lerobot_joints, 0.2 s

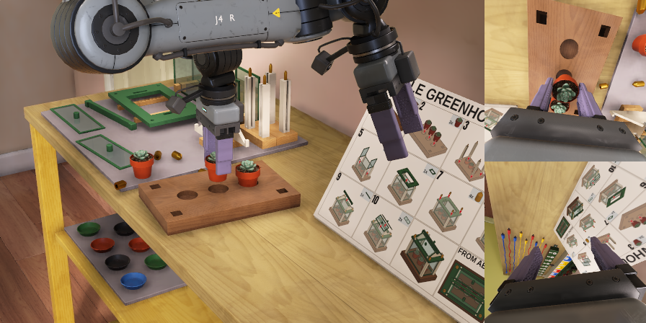R joints -13 20 -15 113 22 -81 34, 406 -304 262, 32 -22 -92, 56 83 0, 94. L joints -11 15 -51 89 -5 -72 70, 196 49 83, -1 1 -100, -22 97 1, 47. Torso joints 727. Base. Camera -17 -1251 688, 18 89 -42, 98 -20 0
{"right_j1.pos": -13.4, "right_j2.pos": 20.2, "right_j3.pos": -15.4, "right_j4.pos": 113.3, "right_j5.pos": 22.3, "right_j6.pos": -80.8, "right_j7.pos": 34.0, "right_grip.pos": 100, "left_j1.pos": -10.6, "left_j2.pos": 15.2, "left_j3.pos": -50.6, "left_j4.pos": 89.5, "left_j5.pos": -5.0, "left_j6.pos": -71.6, "left_j7.pos": 69.8, "left_grip.pos": 50, "t1.pos": 726.9, "forward.pos": 0.0, "left.pos": 0.0, "turn_left.pos": 0.0}

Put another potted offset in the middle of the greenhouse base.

{"right_j1.pos": -13.4, "right_j2.pos": 20.1, "right_j3.pos": -15.3, "right_j4.pos": 113.3, "right_j5.pos": 22.2, "right_j6.pos": -80.8, "right_j7.pos": 33.9, "right_grip.pos": 100, "left_j1.pos": -10.1, "left_j2.pos": 14.8, "left_j3.pos": -51.1, "left_j4.pos": 87.3, "left_j5.pos": -4.3, "left_j6.pos": -69.3, "left_j7.pos": 69.8, "left_grip.pos": 45, "t1.pos": 727.0, "forward.pos": 0.0, "left.pos": 0.0, "turn_left.pos": 0.0}
